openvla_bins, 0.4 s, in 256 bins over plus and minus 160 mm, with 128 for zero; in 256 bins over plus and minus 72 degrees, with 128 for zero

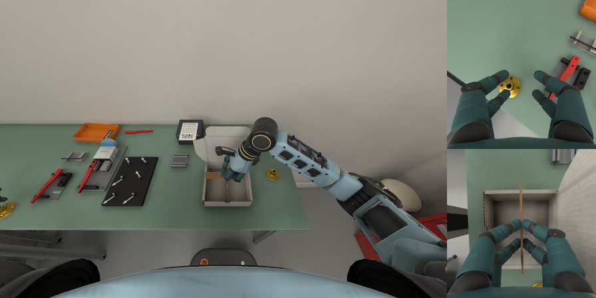R 17 89 538, -38 57 73, 0 -79 62, 0, tips 19 -6 130, 19 6 131, -19 6 131, -19 -6 131. L -783 167 494, -34 6 94, 85 -42 33, 38, tips 19 27 131, 19 -27 131, -19 -27 131, -19 27 131. Base. Head 0 52. Camera 1432, 0 -61 -79

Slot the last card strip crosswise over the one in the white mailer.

128 128 128 128 128 128 0 128 128 128 128 128 128 128 128 128 128 128 128 119 130 129 126 127 122 88 128 128 128 128 128 128 128 128 128 128 128 128 128 128 128 128 128
